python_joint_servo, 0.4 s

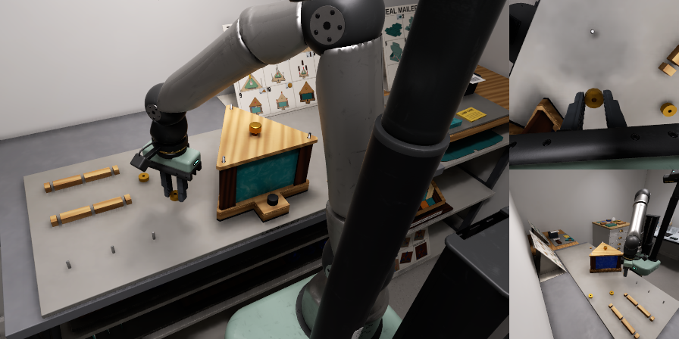R joints -14 12 16 120 -5 48 -95, 400 193 79, 0 0 -100, 79 62 0, 25. Torso joints 462. Base. Camera -210 366 660, 66 -40 -63, -48 -88 6
arm.servo_j([-0.237, 0.217, 0.286, 2.100, -0.088, 0.832, -1.662])
arm.gripper.move(0.025)
torso.move(0.462)
base.move(0.000, 0.000, 0.000)

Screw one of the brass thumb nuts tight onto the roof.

arm.servo_j([-0.169, 0.022, 0.280, 2.039, -0.006, 1.078, -1.847])
arm.gripper.move(0.015)
